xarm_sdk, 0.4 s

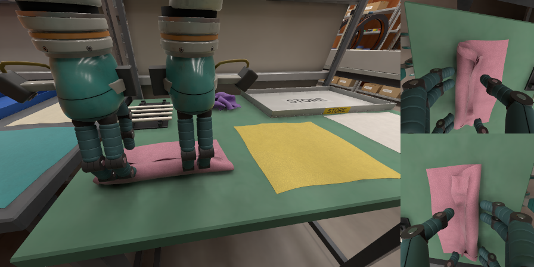R 396 -28 50, 13 1 -99, -99 -5 -13, 42, tips 0 -30 145, 12 29 147, -12 29 146. L 392 80 51, 13 1 -99, 99 5 13, 42, tips 0 30 145, 12 -29 147, -12 -29 147. Base. Head -9 31. Camera 197 -13 201, 84 -13 -52, -15 -99 0
right.set_servo_cartesian([395.9, -28.2, 50.2, -172.3, 0.0, -87.4])
right.set_gripper_position(285)
right.move_thumb(0.0, -30.3, 145.3)
right.move_index(11.5, 29.1, 146.5)
right.move_middle(-11.5, 29.1, 146.5)
left.set_servo_cartesian([392.3, 79.6, 50.7, 172.7, -0.4, 92.9])
left.set_gripper_position(283)
left.move_thumb(0.0, 30.1, 145.3)
left.move_index(11.5, -29.0, 146.7)
left.move_middle(-11.5, -29.0, 147.0)
base.move(0.0, 0.0, 0.0)
head.move(-8.5, 31.4)

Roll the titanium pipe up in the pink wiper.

right.set_servo_cartesian([395.3, -28.1, 43.4, -172.4, 0.0, -87.4])
right.set_gripper_position(286)
right.move_thumb(0.0, -30.4, 145.2)
right.move_index(11.5, 29.2, 146.5)
right.move_middle(-11.5, 29.2, 146.4)
left.set_servo_cartesian([392.2, 79.6, 44.0, 172.7, -0.4, 92.9])
left.move_thumb(0.0, 30.2, 145.3)
left.move_index(11.5, -29.1, 146.7)
left.move_middle(-11.5, -29.1, 147.0)
base.move(-0.1, -0.1, 0.0)
